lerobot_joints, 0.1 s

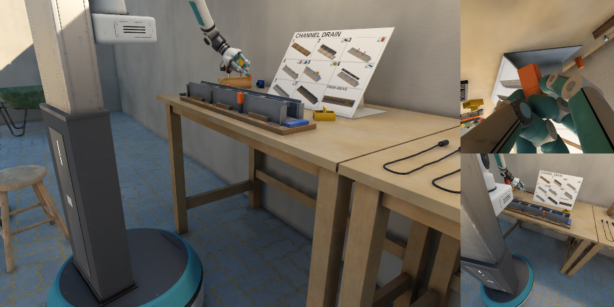R joints -18 61 80 -66 53 117, 729 22 966, 33 -66 -67, 49 -49 72, 18, tips 0 29 98, 14 -2 148, 6 -9 116, -6 -10 115, -18 -4 150. Torso joints 823. Base. Camera -384 -1039 1100, 64 69 -34, 73 -68 -1
{"j1.pos": -17.7, "j2.pos": 61.0, "j3.pos": 80.1, "j4.pos": -65.8, "j5.pos": 53.3, "j6.pos": 116.9, "grip.pos": 12, "thumb_x.pos": 0.0, "thumb_y.pos": 28.6, "thumb_z.pos": 97.7, "index_x.pos": 13.7, "index_y.pos": -1.9, "index_z.pos": 148.2, "middle_x.pos": 5.7, "middle_y.pos": -9.4, "middle_z.pos": 115.9, "ring_x.pos": -5.8, "ring_y.pos": -10.2, "ring_z.pos": 115.1, "little_x.pos": -17.8, "little_y.pos": -4.1, "little_z.pos": 150.3, "t1.pos": 822.9, "forward.pos": 0.0, "left.pos": 0.0, "turn_left.pos": 0.0}

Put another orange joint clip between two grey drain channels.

{"j1.pos": -16.2, "j2.pos": 66.8, "j3.pos": 74.4, "j4.pos": -67.1, "j5.pos": 52.1, "j6.pos": 116.7, "grip.pos": 11, "thumb_x.pos": 0.0, "thumb_y.pos": 27.9, "thumb_z.pos": 99.4, "index_x.pos": 6.2, "index_y.pos": -1.7, "index_z.pos": 145.1, "middle_x.pos": -3.3, "middle_y.pos": -10.5, "middle_z.pos": 107.7, "ring_x.pos": 3.3, "ring_y.pos": -11.3, "ring_z.pos": 106.9, "little_x.pos": -10.4, "little_y.pos": -3.3, "little_z.pos": 147.1, "t1.pos": 822.9, "forward.pos": -0.2, "left.pos": -0.1, "turn_left.pos": 0.0}
